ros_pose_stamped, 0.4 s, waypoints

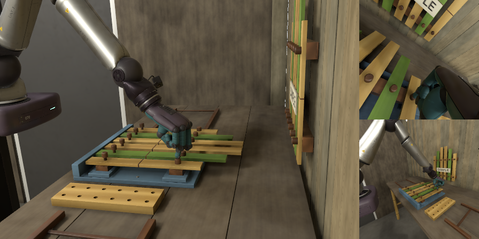R 628 -91 66, 2 0 -100, 99 -15 2, 0, tips 21 43 81, 18 43 123, 6 44 74, -10 40 66, -22 39 60. Base. Camera 837 -834 362, -25 93 -26, 97 25 -5
pose: {position: {x: 0.6285, y: -0.0913, z: 0.0664}, orientation: {x: 0.759, y: 0.651, z: 0.006, w: 0.005}}
gripper: {position: 0.0000}
thumb: {thumb_x: 0.0209, thumb_y: 0.0432, thumb_z: 0.0805}
index: {index_x: 0.0181, index_y: 0.0428, index_z: 0.1227}
middle: {middle_x: 0.0062, middle_y: 0.0435, middle_z: 0.0743}
ring: {ring_x: -0.0099, ring_y: 0.0400, ring_z: 0.0665}
little: {little_x: -0.0223, little_y: 0.0387, little_z: 0.0596}
base: {forward: 0.0000, left: 0.0000, turn_left: 0.000}

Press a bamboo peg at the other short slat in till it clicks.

pose: {position: {x: 0.6220, y: -0.0911, z: 0.0745}, orientation: {x: 0.759, y: 0.651, z: -0.001, w: -0.001}}
thumb: {thumb_x: 0.0210, thumb_y: 0.0440, thumb_z: 0.0807}
index: {index_x: 0.0166, index_y: 0.0514, index_z: 0.1258}
middle: {middle_x: 0.0061, middle_y: 0.0428, middle_z: 0.0747}
ring: {ring_x: -0.0103, ring_y: 0.0399, ring_z: 0.0666}
little: {little_x: -0.0221, little_y: 0.0385, little_z: 0.0601}
